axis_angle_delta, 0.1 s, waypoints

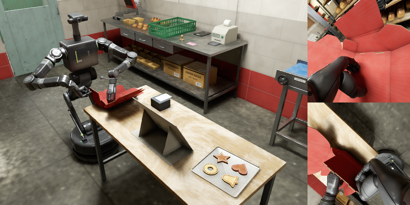R 442 -147 952, 4 98 -20, 17 -20 -96, 0, tips 21 44 81, 17 49 125, 6 43 74, -10 40 66, -22 39 60. L 488 1 837, 0 0 -100, -69 72 0, 61, tips 15 -8 124, 21 -85 125, 4 -83 125, -12 -85 122, -27 -83 111. Base. Camera 2184 -841 1879, -69 52 -50, 62 78 -4

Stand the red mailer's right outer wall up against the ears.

right position: 1.5 8.3 -0.2; rotation: -0.50 0.40 0.77 3.9; thumb: 0.0 0.0 0.0; index: 0.0 -0.3 -0.1; middle: 0.0 0.1 0.0; ring: 0.0 0.0 0.0; little: 0.1 -0.1 0.0
left position: -0.3 0.2 -0.8; rotation: 0.61 -0.36 -0.70 1.0; gripper: 6.4; thumb: 0.0 0.2 0.0; index: 0.0 0.1 0.0; middle: 0.0 -0.1 0.0; ring: 0.0 -0.1 0.0; little: -0.1 -0.4 -0.1
base: 0.0 0.0 0.0
